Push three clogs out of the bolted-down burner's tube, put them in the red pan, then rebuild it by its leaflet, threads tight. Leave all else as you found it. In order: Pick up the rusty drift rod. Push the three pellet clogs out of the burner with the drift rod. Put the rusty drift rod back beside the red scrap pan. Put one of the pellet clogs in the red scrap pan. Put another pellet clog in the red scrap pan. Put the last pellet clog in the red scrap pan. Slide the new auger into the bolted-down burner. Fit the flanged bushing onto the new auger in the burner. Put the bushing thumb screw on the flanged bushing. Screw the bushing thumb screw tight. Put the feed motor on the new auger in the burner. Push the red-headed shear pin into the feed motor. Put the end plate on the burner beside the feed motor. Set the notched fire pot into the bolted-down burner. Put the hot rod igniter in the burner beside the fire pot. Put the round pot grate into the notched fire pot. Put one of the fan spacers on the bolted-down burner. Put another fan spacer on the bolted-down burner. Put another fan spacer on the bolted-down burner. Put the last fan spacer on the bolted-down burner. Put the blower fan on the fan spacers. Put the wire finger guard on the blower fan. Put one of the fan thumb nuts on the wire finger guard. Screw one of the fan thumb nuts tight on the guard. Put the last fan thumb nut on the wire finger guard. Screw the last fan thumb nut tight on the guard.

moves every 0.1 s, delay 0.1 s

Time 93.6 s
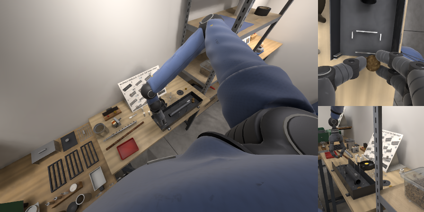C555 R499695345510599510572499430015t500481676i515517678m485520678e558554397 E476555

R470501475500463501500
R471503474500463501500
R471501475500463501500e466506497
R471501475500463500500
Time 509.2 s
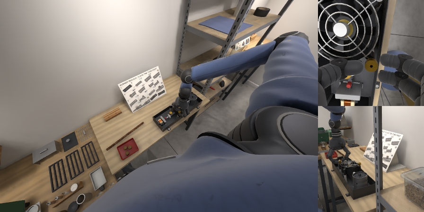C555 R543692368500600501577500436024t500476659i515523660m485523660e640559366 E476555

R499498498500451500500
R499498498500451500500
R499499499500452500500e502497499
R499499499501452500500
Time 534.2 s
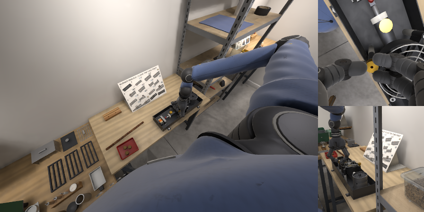C555 R544690367501600501493499600008t500482658i515511661m485514661e642562364 E476555

R500500498
R500499499500500500500
hold
hold
hold
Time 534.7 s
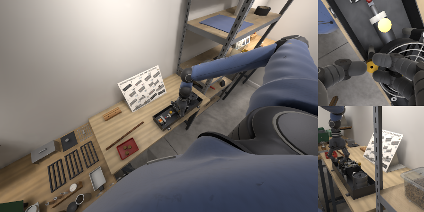C555 R544690368501600501493499600008t500482658i515511661m485514661e641562364 E476555

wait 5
Rt500505497i500496497m500493497
Rt500501500i500499500m500499500
Rt500499500i500501500m500501500
Rt500497500i500503500m500503500
R500499499t500496500i500504500m500504500
Rt500493500i500509499m500508499
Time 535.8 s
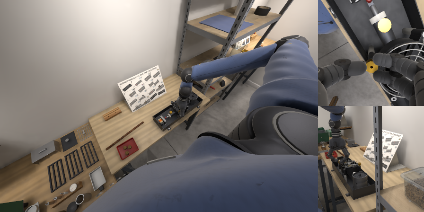C555 R544690368501600501493499600011t500480658i515513661m485515661e642562364 E476555

Rt500493500i500512499m500508499
Rt500498500i500509499m500505499
Rt500501501i500504500
hold
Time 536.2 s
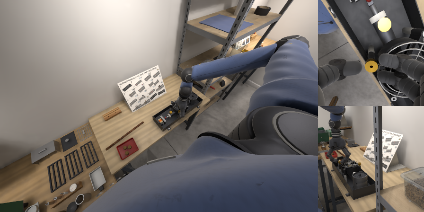C555 R544690368501600501493499600026t500474658i515523660m485523660e641562364 E476555

Ri500499500
hold
hold
Ri500499500
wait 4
R498498499
hold
hold
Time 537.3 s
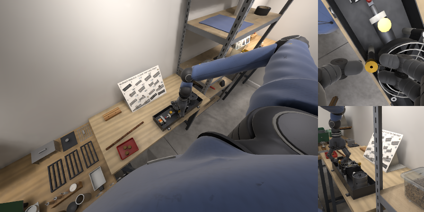C555 R543690368500600501493499600024t500476659i515523660m485523660e641562364 E476555

R500499498
R500498498t500497500i500503500m500502500
R500490498m500503500
R499480498500499500500m500502500
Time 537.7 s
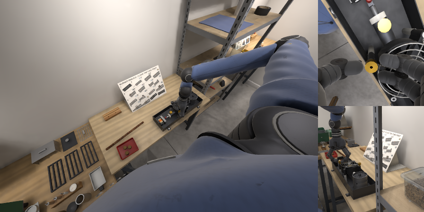C555 R544690367500600501493499600026t500475659i515524660m485523660e642561364 E476555

R497471496500490500500t500491500i500509500m500510500
R494467494500480500500t500487506i500516509m500516509
R493468493500472500500t500486509i500514509
R491471493500467499500i500509507m500508507e499487503
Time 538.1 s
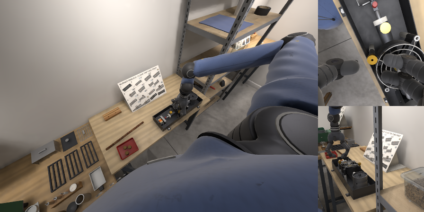C555 R542678366500600501473499596048t500465662i515535665m485535665e643557363 E476555

R491472492500465499500m500503502e495486504
R491473493500465499500t500496502e497488503
R492477493499470499500t500499500
R494483494499478499500
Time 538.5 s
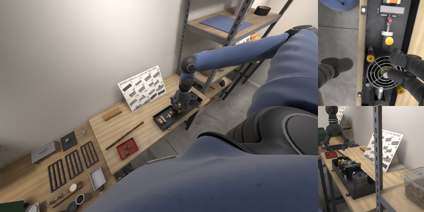C555 R539667363500600501429499571061t500457669i515540669m485540669e641552365 E476555

R496489496500487500500t500502498
Rt500501499
hold
hold
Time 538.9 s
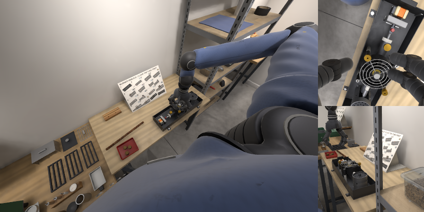C555 R538663363500600501419499558060t500458667i515540669m485541669e640551366 E476555

hold
Re500490500
hold
hold
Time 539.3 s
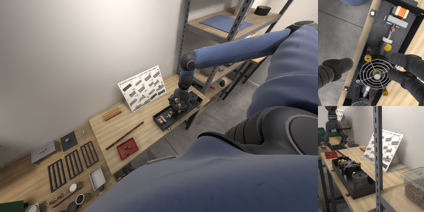C555 R538663363500600501419499558060t500458667i515540669m485541669e640549366 E476555

hold
hold
hold
Re501493499
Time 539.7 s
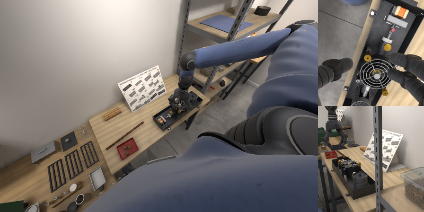C555 R538663363500600501419499558060t500458667i515540669m485541669e640549366 E476555

Re501493499
Re501493499
hold
hold
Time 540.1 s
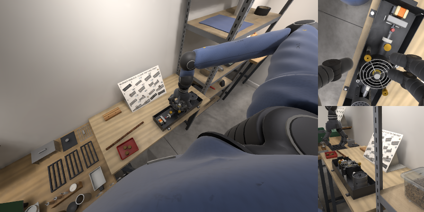C555 R538663363500600501419499558060t500458667i515540669m485541669e640549366 E476555

done
